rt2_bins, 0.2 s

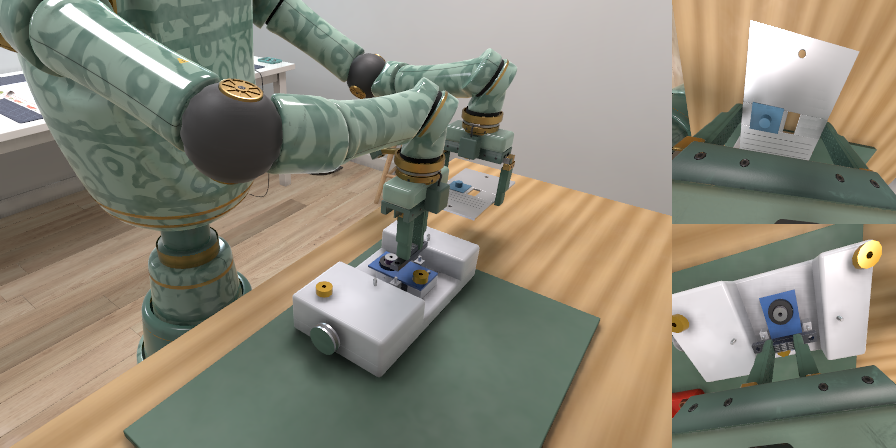R 474 -68 116, 0 0 -100, 34 94 0, 27. L 543 159 118, 0 0 -100, 94 -34 0, 106. Base. Camera 561 -681 513, -28 82 -51, 95 32 0

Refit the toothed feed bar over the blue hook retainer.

0 128 130 121 128 128 128 221 128 128 128 128 128 128 35 128 128 128
